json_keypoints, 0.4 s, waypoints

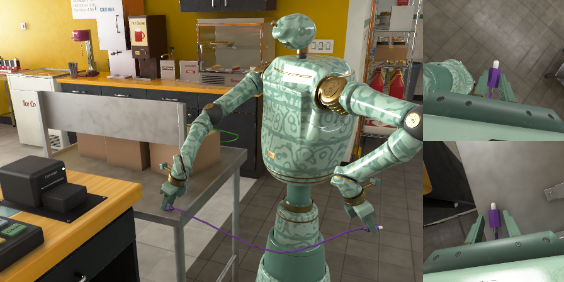R 558 -87 32, 26 -31 -92, -78 -62 -1, 41. L 1 409 74, -48 14 -86, 30 95 -1, 23. Base. Camera 872 1211 750, -35 -88 -33, -93 37 -2
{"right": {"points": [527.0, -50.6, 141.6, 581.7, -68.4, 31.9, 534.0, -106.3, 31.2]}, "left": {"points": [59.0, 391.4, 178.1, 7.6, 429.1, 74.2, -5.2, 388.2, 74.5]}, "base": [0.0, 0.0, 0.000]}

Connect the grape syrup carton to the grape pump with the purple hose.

{"right": {"points": [527.2, -50.0, 130.7, 582.2, -67.7, 21.2, 534.5, -105.6, 20.3]}, "left": {"points": [59.3, 392.0, 178.0, 4.0, 417.9, 74.2, -1.7, 398.7, 74.4]}, "base": [0.0, -0.1, 0.000]}
